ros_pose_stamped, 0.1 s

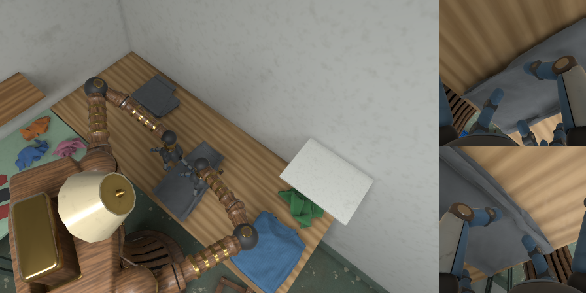R 515 186 906, 0 0 -100, -80 -60 0, 56, tips 0 -38 179, 146 0 158, 0 38 179, -146 0 157. L 421 399 907, 0 0 -100, 80 60 0, 56, tips 0 38 179, 145 0 158, 0 -38 179, -146 0 158. Base. Camera 251 -399 2520, 25 42 -87, 90 -43 6
right_pose: {position: {x: 0.5147, y: 0.1861, z: 0.9060}, orientation: {x: 0.894, y: -0.448, z: 0.003, w: 0.000}}
right_gripper: {position: 0.0561}
right_thumb: {thumb_x: 0.0000, thumb_y: -0.0377, thumb_z: 0.1793}
right_index: {index_x: 0.1461, index_y: 0.0001, index_z: 0.1575}
right_middle: {middle_x: -0.0002, middle_y: 0.0379, middle_z: 0.1791}
right_ring: {ring_x: -0.1461, ring_y: 0.0000, ring_z: 0.1572}
left_pose: {position: {x: 0.4207, y: 0.3988, z: 0.9071}, orientation: {x: -0.445, y: -0.896, z: -0.001, w: 0.002}}
left_gripper: {position: 0.0559}
left_thumb: {thumb_x: 0.0000, thumb_y: 0.0379, thumb_z: 0.1788}
left_index: {index_x: 0.1455, index_y: 0.0000, index_z: 0.1578}
left_middle: {middle_x: -0.0002, middle_y: -0.0376, middle_z: 0.1790}
left_ring: {ring_x: -0.1460, ring_y: -0.0001, ring_z: 0.1576}
base: {forward: 0.0000, left: 0.0000, turn_left: 0.000}

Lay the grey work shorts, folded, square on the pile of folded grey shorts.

right_pose: {position: {x: 0.5130, y: 0.1911, z: 0.8866}, orientation: {x: 0.894, y: -0.448, z: 0.003, w: 0.000}}
right_gripper: {position: 0.0559}
right_thumb: {thumb_x: 0.0000, thumb_y: -0.0378, thumb_z: 0.1793}
right_index: {index_x: 0.1455, index_y: 0.0001, index_z: 0.1575}
right_middle: {middle_x: -0.0003, middle_y: 0.0381, middle_z: 0.1791}
right_ring: {ring_x: -0.1461, ring_y: 0.0000, ring_z: 0.1573}
left_pose: {position: {x: 0.4227, y: 0.3912, z: 0.8875}, orientation: {x: -0.445, y: -0.896, z: 0.000, w: 0.002}}
left_gripper: {position: 0.0558}
left_thumb: {thumb_x: 0.0000, thumb_y: 0.0380, thumb_z: 0.1788}
left_index: {index_x: 0.1458, index_y: 0.0000, index_z: 0.1574}
left_middle: {middle_x: -0.0002, middle_y: -0.0368, middle_z: 0.1790}
left_ring: {ring_x: -0.1460, ring_y: -0.0001, ring_z: 0.1577}
